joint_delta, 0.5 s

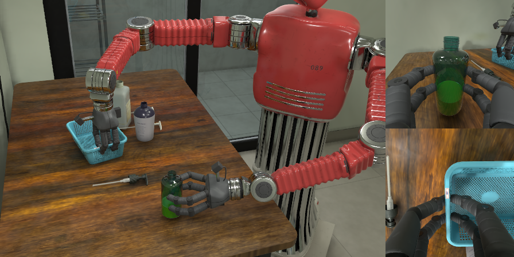R joints 98 62 -97 80 -89 83 -41, 568 -472 53, 0 -1 -100, -52 -86 1, 0, tips 18 -6 146, 18 8 146, -18 7 146, -18 -6 146. L joints 77 12 -95 66 -132 -11 -65, 689 -162 76, 47 -87 -13, -88 -47 0, 49, tips 18 33 146, 18 -32 146, -18 -32 146, -18 33 146. Torso joints 321. Camera 1435 248 784, -78 -37 -51, -45 89 3

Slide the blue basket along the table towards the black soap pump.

R518486482624498492553500t500515492i500477487m500477487r500522487 L449473563509492546440485t500484496i500525493m500525492r500475493 T498
